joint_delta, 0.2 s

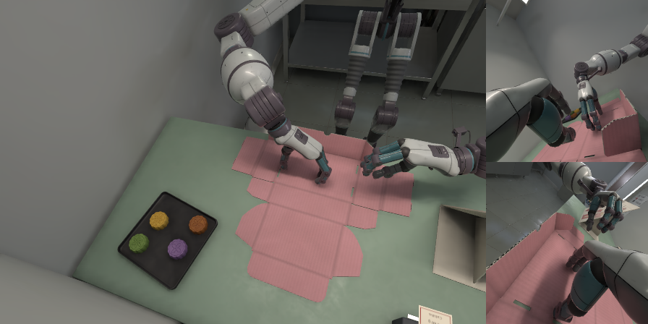R joints 92 47 -60 89 94 -69 -54, 797 -196 905, 17 -3 -99, 9 100 -2, 90, tips 21 3 153, 30 114 155, 6 113 155. L joints 80 38 -50 91 124 -37 -61, 806 -10 994, 22 -71 -67, -21 64 -74, 33, tips 21 -32 154, 30 -84 155, 6 -85 154. Torso joints 413. Base. Camera 1261 -119 1654, -49 -29 -82, -32 94 -14

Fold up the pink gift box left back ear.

R502497491499487495504501t500500500i503499500m500500500 L569504441447450519570495t500497499i500502499m500501500
